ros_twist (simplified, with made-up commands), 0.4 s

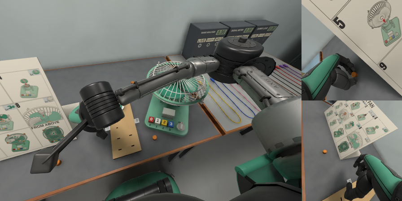R 345 94 99, 0 0 -100, 72 69 0, 32, tips 15 15 108, 15 80 109, 6 44 74, -10 41 66, -21 39 60. L 469 666 16, 0 0 -100, -98 21 0, 14, tips 15 -32 124, 23 -63 125, 6 -60 126, -10 -40 67, -21 -39 60. Base. Camera 154 -25 445, 59 -23 -78, -30 -95 5

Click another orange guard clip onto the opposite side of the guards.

right_twist: {linear: {x: 0.000, y: 0.000, z: 0.000}, angular: {x: 0.00, y: 0.00, z: 0.00}}
right_gripper: {position: 0.032}
right_thumb: {thumb_x: 0.000, thumb_y: 0.000, thumb_z: 0.000}
right_index: {index_x: 0.000, index_y: 0.000, index_z: 0.000}
right_middle: {middle_x: 0.000, middle_y: 0.000, middle_z: 0.000}
right_ring: {ring_x: 0.000, ring_y: 0.000, ring_z: 0.000}
right_little: {little_x: 0.000, little_y: 0.000, little_z: 0.000}
left_twist: {linear: {x: 0.000, y: 0.000, z: 0.006}, angular: {x: 0.00, y: 0.00, z: 0.00}}
left_gripper: {position: 0.010}
left_thumb: {thumb_x: 0.000, thumb_y: 0.000, thumb_z: -0.001}
left_index: {index_x: 0.000, index_y: 0.009, index_z: -0.001}
left_middle: {middle_x: 0.000, middle_y: -0.002, middle_z: 0.001}
left_ring: {ring_x: 0.000, ring_y: 0.000, ring_z: 0.000}
left_little: {little_x: 0.000, little_y: 0.000, little_z: 0.000}
cmd_vel: {linear: {x: 0.000, y: 0.000}, angular: {z: 0.000}}
